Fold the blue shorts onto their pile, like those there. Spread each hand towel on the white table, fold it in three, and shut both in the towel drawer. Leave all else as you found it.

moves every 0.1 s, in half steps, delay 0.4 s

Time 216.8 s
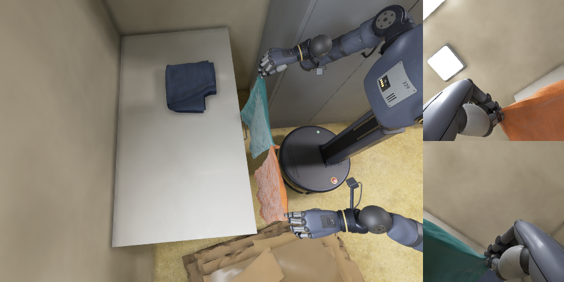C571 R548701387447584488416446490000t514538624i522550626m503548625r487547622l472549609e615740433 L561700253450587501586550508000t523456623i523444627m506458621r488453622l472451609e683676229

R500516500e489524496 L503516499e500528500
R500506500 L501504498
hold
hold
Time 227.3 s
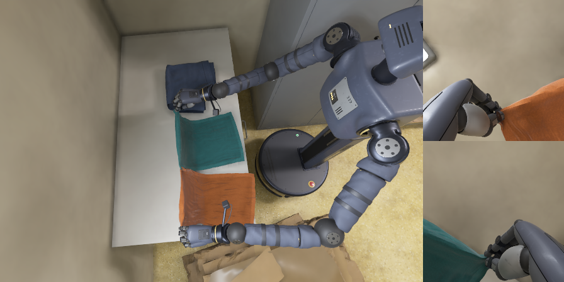C571 R457750376439578489422438493000t514539624i522550626m503548625r487547622l472549609e570750426 L469750242438579500579562507000t523456623i523444627m506458621r488453622l472451609e597718241

R529500503 L532500502 B515500499
R531500504 L532500502 B515500499
R531500504 L532500502 B515500499
R531498504 L533500504 B516500499
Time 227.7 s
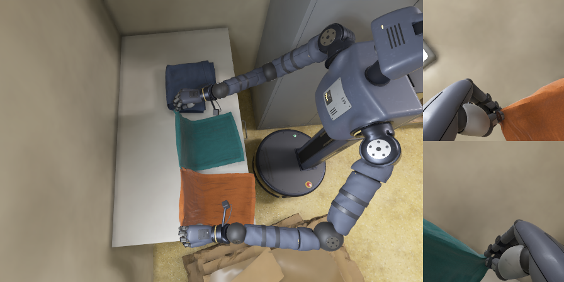C571 R457750376439578490422438493000t514539624i522550626m503548625r487547622l472549609e568752427 L469750242438579500578562507000t523456623i523444627m506458621r488453622l472451609e597721238

R533500504e518508516 L533498502 B516500499
R531500504 L533500502 B516500499
R533502504 L535500503 B517500499
R533500504 L535500503 B517500499
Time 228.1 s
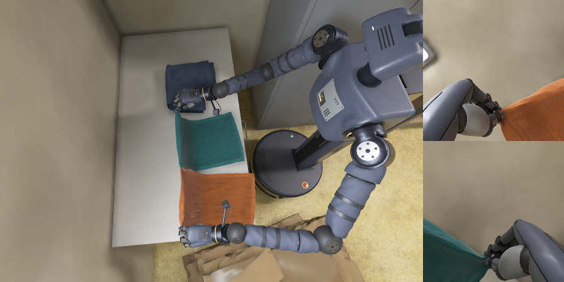C571 R457749376439578489422438493000t514539624i522550626m503548625r487547622l472549609e566755429 L469750242438579499579562507000t523456623i523444627m506458621r488453622l472451609e598724236

R533500504 L535500503 B517500498
R535498505 L535500503 B517500498
R535500503 L537500504 B518500499
R535500503 L538500502 B518500499
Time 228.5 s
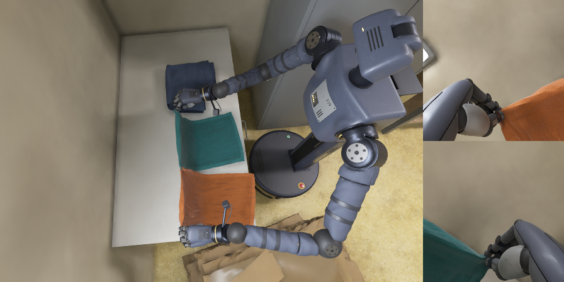C571 R457750376439578489422438493000t514539624i522550626m503548625r487547622l472549609e564757431 L469750242438579499578562507000t523456623i523444627m506458621r488453622l472451609e597725232

R533500502500498500500 L538500502500498500500 B518500499
R535500503 L538500502 B517500498
R535500505 L537500504 B517500499
R535500505 L537500504 B518500499
